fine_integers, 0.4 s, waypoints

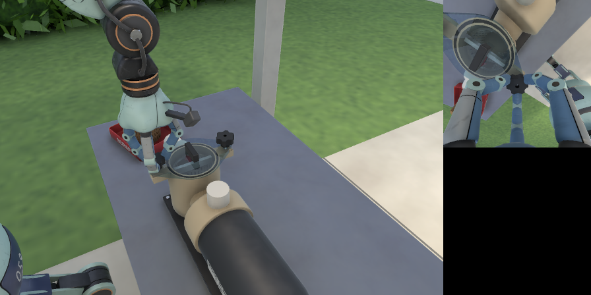R 333 -17 846, 0 0 -100, -99 -15 0, 25, tips 0 -20 145, 18 10 145, -19 11 145. Base. Camera 242 -492 1248, 34 70 -63, 89 -45 -2
33271,-1747,84612,-23799,20504,37,2515,0,-1993,14517,1760,970,14492,-1884,1076,14509,0,0,0

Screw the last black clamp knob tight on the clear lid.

33129,-1704,84718,-23645,20728,21,1962,0,-2059,14523,1819,1020,14499,-1940,1124,14513,-3,0,1
